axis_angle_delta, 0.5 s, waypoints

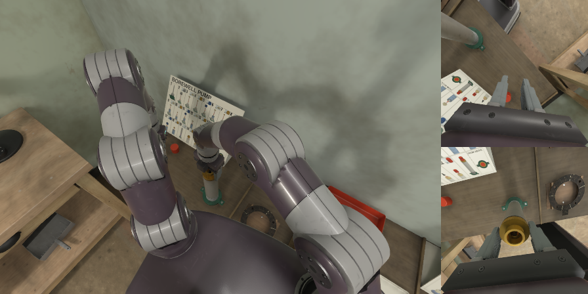R 309 208 255, 0 0 -100, -21 -98 0, 58. L 307 437 247, -14 -7 -99, -42 91 0, 29. Base. Head 24 56. Camera 7 32 936, 51 23 -83, 41 -91 0

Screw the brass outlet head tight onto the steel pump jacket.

right position: 0.0 0.1 0.0; rotation: 0.01 0.00 -1.00 58.1; gripper: 5.3
left position: 0.0 0.0 0.0; rotation: 0.44 0.80 0.41 0.3
base: 0.0 0.0 0.0
